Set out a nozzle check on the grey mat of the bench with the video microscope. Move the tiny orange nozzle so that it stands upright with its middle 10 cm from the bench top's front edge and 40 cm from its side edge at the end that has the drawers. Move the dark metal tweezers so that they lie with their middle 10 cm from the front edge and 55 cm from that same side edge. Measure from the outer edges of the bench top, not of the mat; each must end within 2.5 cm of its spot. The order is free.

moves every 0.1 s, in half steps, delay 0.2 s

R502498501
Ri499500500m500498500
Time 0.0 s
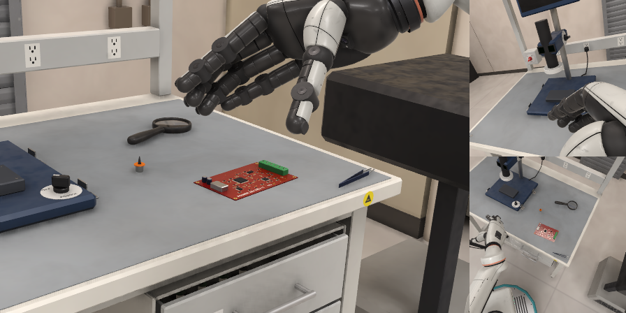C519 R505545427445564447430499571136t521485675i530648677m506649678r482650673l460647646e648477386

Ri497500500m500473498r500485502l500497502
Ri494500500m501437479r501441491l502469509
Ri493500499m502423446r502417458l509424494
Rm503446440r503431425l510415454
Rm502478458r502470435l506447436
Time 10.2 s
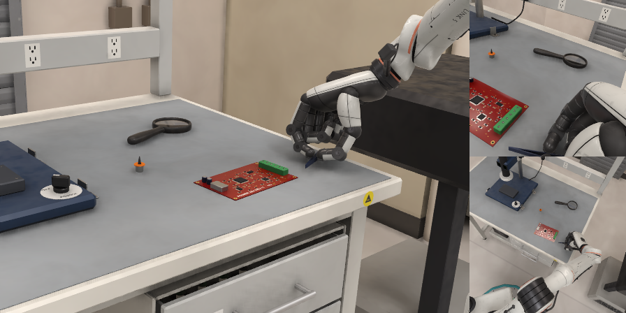C519 R543602547477591467417500556000t524551654i526577657m509561594r486558584l470558576e609498465

hold
hold
R495490491
R486480481
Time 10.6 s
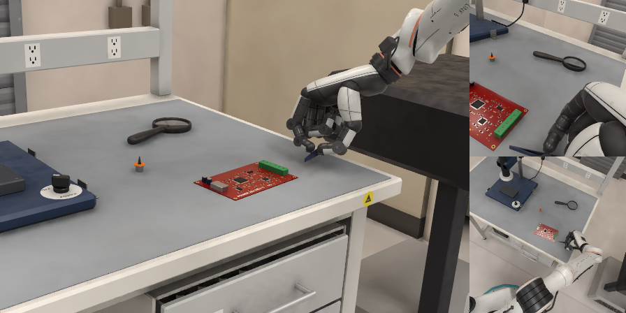C519 R542602547477591466417500556000t524551654i526577657m509562592r486559583l470558575e609498464

R472472467499500502500
R459472456494500504500
R447474443488500508500
R440478435485500511500t501505498i501496498m500501500r500502499
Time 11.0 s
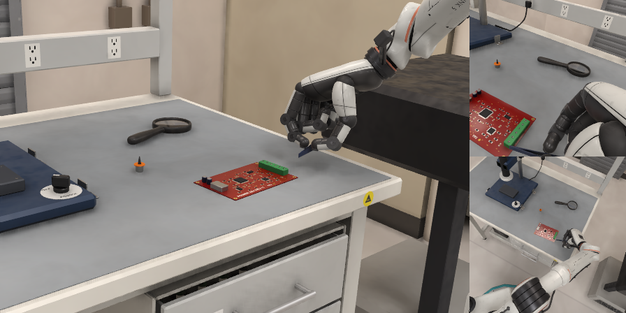C519 R535596540475590464417500556000t524551654i526577657m509562592r486559583l470558575e607494460

R434482429479500515500t501504499i500497499m500501499l500500499
R430488427476500516500i501496498
R431492425474500516500i501496498
R429494424476500516500
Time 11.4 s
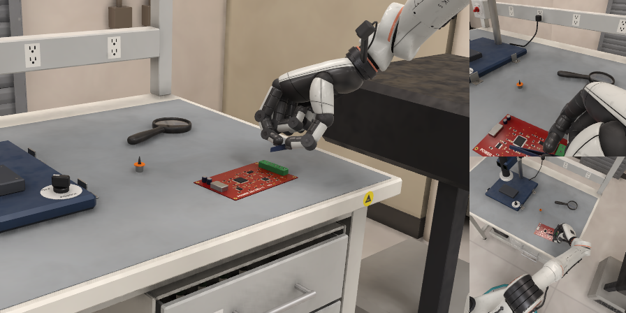C519 R522593526468582453417500556000t524552655i526577657m509563591r486560582l469558574e604492457

R429496424481500516500t501504498
R429496424485500511500t501505498i501495498m500500499r500501499
R430496423t501506497i501495497r500501498l500501499
R428498420499500502500t501505498i501495498m500501498
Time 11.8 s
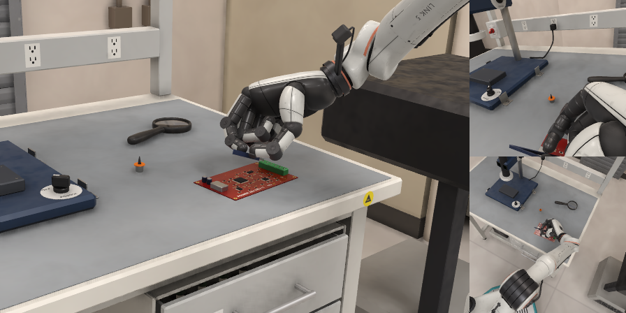C519 R505592509460571441417500556000t525552655i527577657m509563591r486561581l469558574e598492454

R427498419508500497500t501506497l500501499
R425500419514500493500t501507497i501494497
R425500419520500488500i501493496
R427502419523500485500
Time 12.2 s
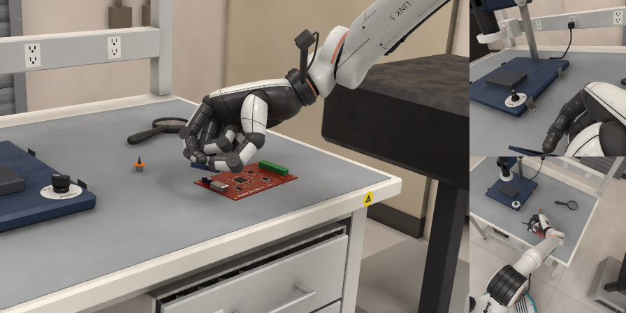C519 R489592492463574444417500555000t525552655i527577657m509564589r486561580l468560573e593488445

R423504418526500484500
R425512419526500484500
R430520423522500487500
R437526432519502490500
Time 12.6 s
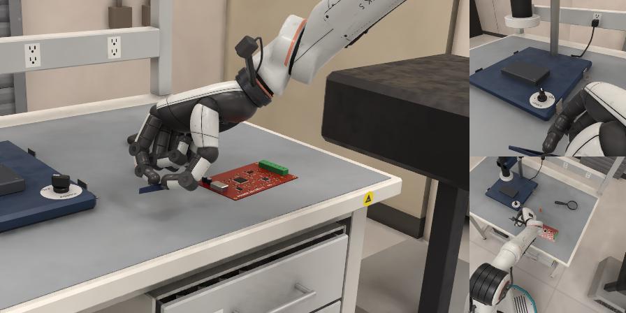C519 R473595475472586457416501555000t525552655i527577657m509564589r486561580l468560573e587485433

R453536449514502493500
R471540469510500497500
R488536487504500500500
R498526495t501506497i500495497
